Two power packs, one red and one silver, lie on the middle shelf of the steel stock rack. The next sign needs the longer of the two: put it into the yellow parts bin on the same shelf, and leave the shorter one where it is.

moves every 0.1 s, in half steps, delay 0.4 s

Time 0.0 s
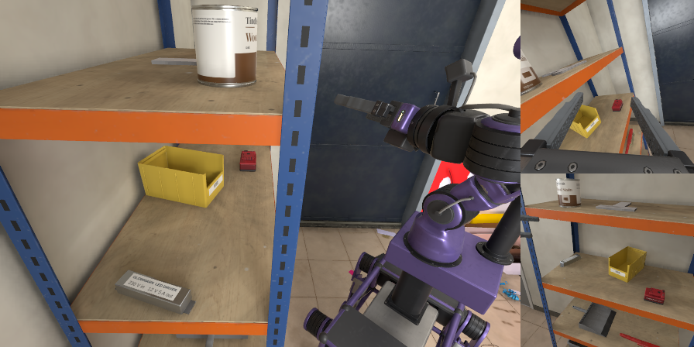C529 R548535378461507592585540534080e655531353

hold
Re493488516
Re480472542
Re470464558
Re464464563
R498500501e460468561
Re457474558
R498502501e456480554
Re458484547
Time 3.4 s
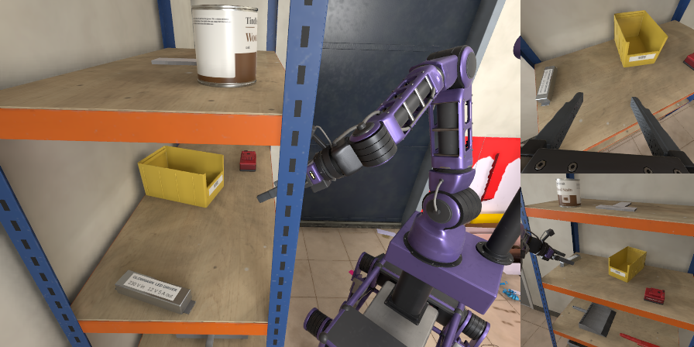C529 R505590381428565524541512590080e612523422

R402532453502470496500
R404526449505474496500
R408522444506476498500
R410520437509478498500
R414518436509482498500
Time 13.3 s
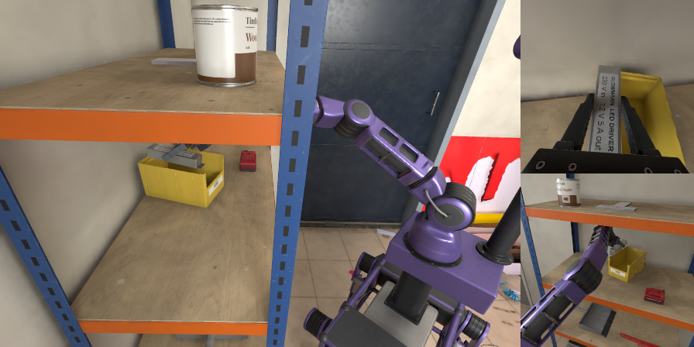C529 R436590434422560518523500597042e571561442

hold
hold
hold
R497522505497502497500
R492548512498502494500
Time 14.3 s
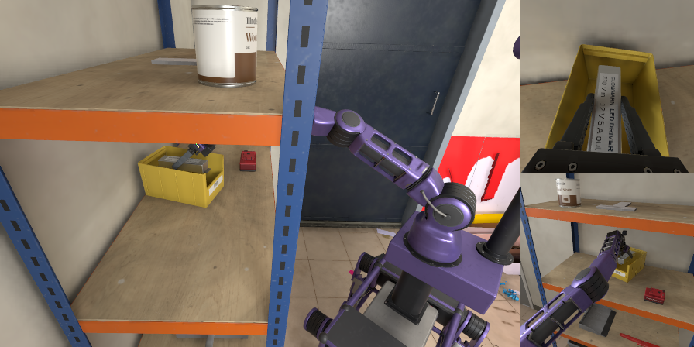C529 R436607446431570518526500597042e567569443

R498540504501502504500
R500528503
R502518499
R501508502
hold
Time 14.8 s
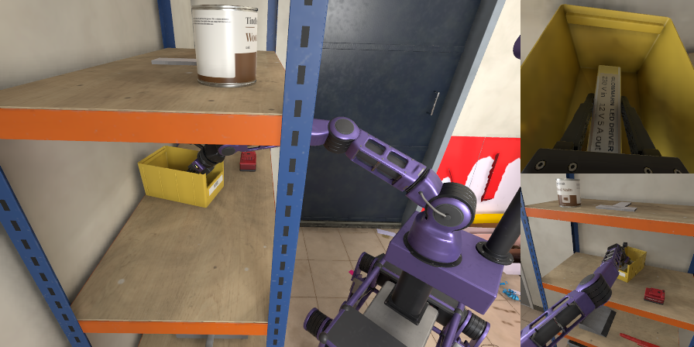C529 R434623448429568521528500596042e566575446

hold
hold
R501502502500500500538
hold
hold
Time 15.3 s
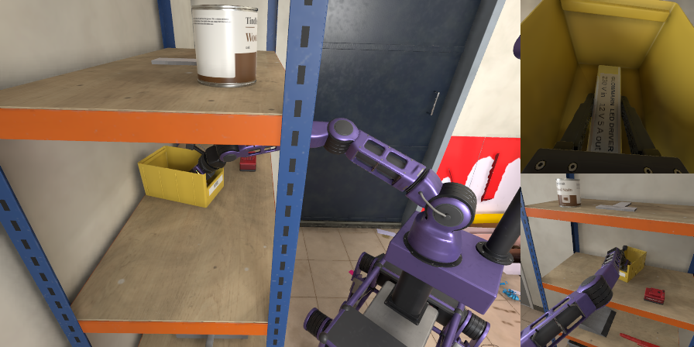C529 R434626448429567521528500596042e566575446

hold
R500500497
hold
R503492497
R509476498500500497500
R515456496
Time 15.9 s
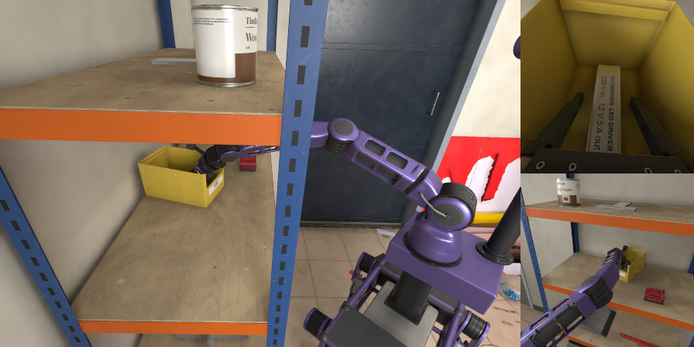C529 R434626448429567521528500596080e566575447

R521440494500500497500
R525428493
R528422493500498497500
R531418490500496500500
R538418487500492503500
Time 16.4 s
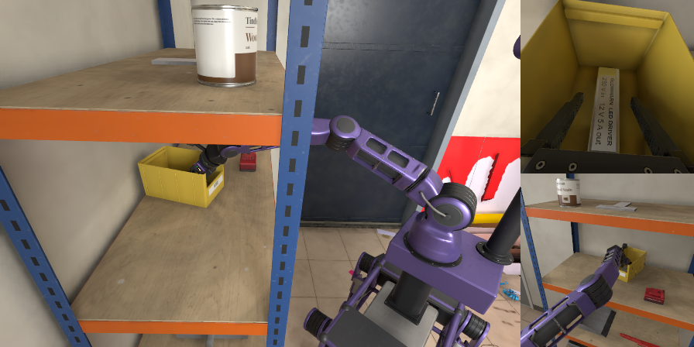C529 R436619447429568521528500596080e569570447

R554430487502488509500
R575456481503484513500
R591476475501482514500
R597488473502482512500
R595490471501484507500
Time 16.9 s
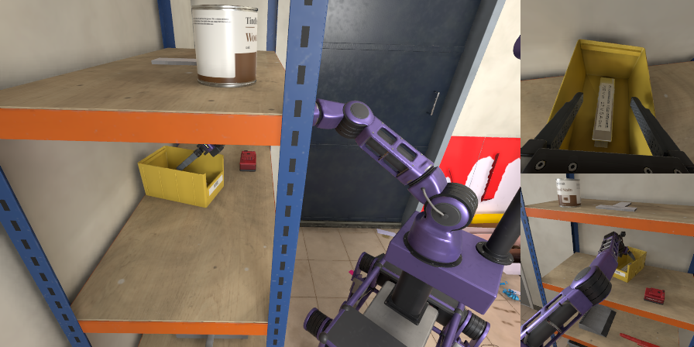C529 R445598444428567518524500597080e580558450

R590490471500486503500
R579488477497488500500
R565488481497492500500
R543492486499494498500
hold
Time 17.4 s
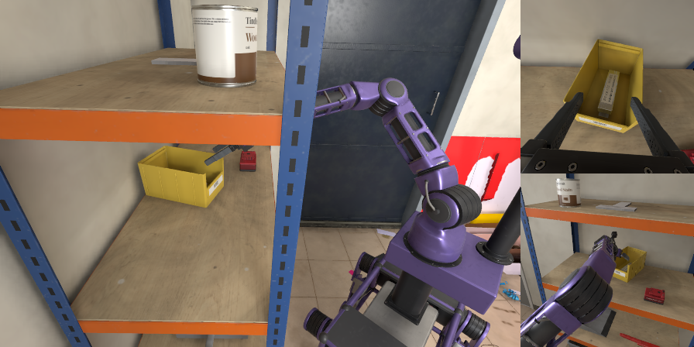C529 R470592438419558508509499600080e607543457

hold
R500500500
hold
hold
hold
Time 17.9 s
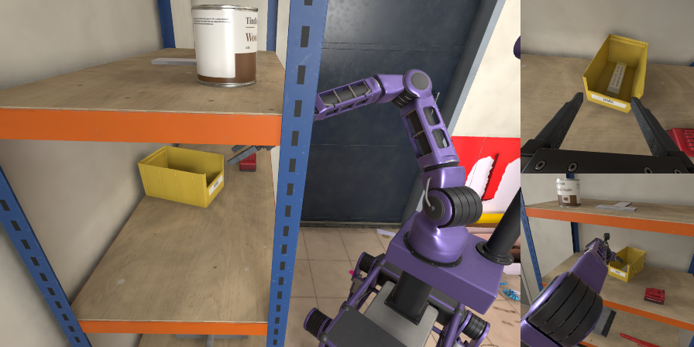C529 R482590434419559503504500600080e616540458

hold
hold
hold
hold
hold
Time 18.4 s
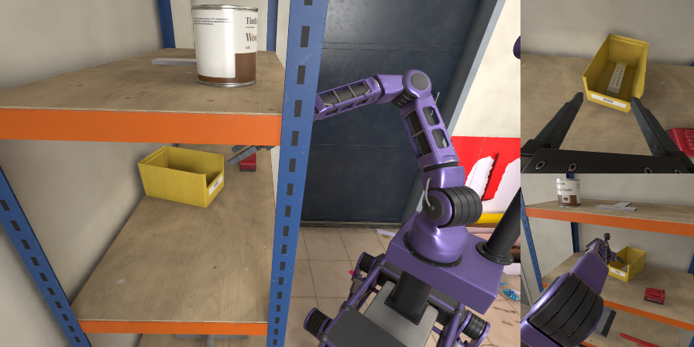C529 R482590434419559503504500600080e617540458

hold
hold
hold
hold
hold
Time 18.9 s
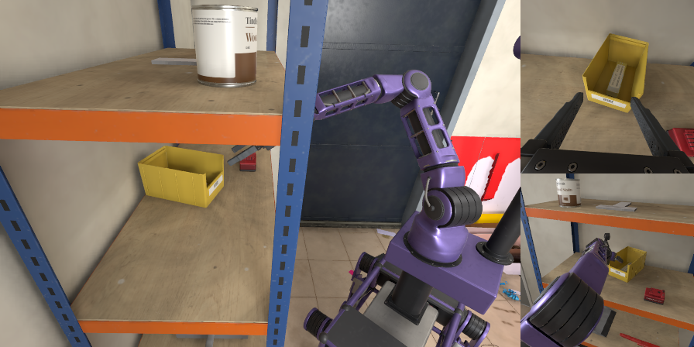C529 R482590434419559503504500600080e617540458

done
